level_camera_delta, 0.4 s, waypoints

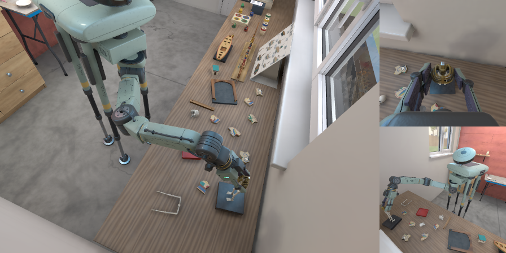R 265 705 274, 63 76 -13, -20 0 -98, 51. Base. Camera 1682, 8 81 58, 99 -10 0

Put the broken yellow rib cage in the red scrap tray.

R501420501500500500495 B500500500
